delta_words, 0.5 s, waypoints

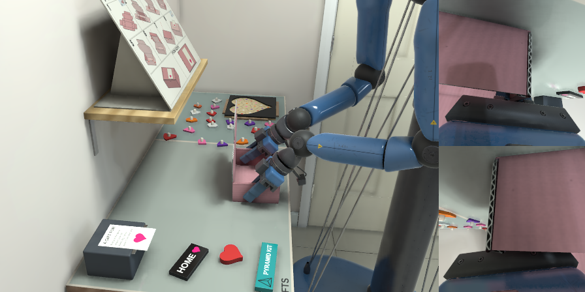R 91 669 1195, -73 67 13, -4 15 -99, 16. L 92 679 984, -62 78 4, -7 -1 -100, 13. Base. Camera 704, 0 47 88, 100 -1 0

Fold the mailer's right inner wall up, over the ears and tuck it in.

R left 2 down 7 away 4 tipaway 15 cw 1 open 17 L down 4 away 1 tipright 1 close 13 B500500500
